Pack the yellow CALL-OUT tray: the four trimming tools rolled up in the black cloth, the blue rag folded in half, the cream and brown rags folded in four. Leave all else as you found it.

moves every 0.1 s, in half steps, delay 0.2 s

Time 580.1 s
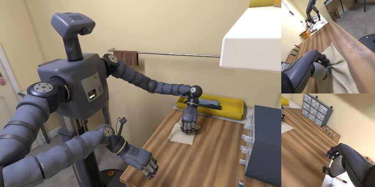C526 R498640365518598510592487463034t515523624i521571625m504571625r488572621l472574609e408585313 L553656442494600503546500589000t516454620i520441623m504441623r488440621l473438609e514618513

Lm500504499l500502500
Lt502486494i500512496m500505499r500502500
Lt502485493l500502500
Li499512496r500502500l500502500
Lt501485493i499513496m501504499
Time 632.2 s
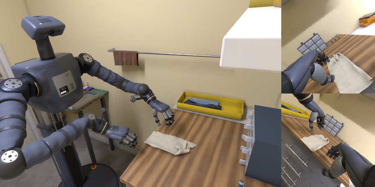C526 R479646410535594505592467480046t515516624i521577625m504578625r488578621l473580609e394601346 L521638432518594470432534565047t515484624i521422625m504422625r487422622l473420610e466622534

R551508538498496492500t500498500m500502500r500502500 L471524530496510499500i500499500m500499500r500499500
R542510533498496494500t500498500m500502500r500502500l500502500 L476526525496510499500i500499500m500499500r500499500l500499500
R528512522498496494500 L484526517495508497500t500501500e486494533
R518514512498496492500 L490528509497506497500t500501500i500499500m500499500r500499500l500499500
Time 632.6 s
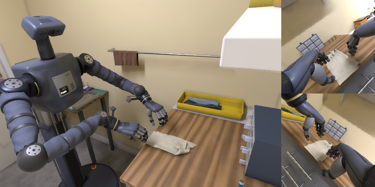C526 R491648420539592505591462483051t515514624i522580625m504580626r488581621l473582609e405605354 L514643440517592466437537568051t515486624i521420625m504420625r487420622l473418610e461623546

R508518506 L491530506498504499500
R502522499 L493534504498504499500t500501500i500499500m500499500r500499500l500499500
R500528500e499510504 L495536503498504499500
R500528500e499510504 L497534503498504499500
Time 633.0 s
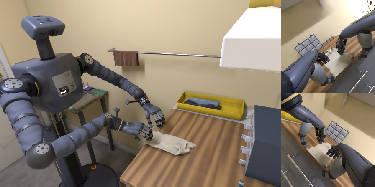C526 R496651424543590504590458486053t515513624i522581625m504581625r488582621l473584609e407608358 L511649443517591462441540570052t515487624i521420625m504419625r487419622l473417610e457623551

R500518500e497506503 L499524502
R498506501 L500508500
hold
hold
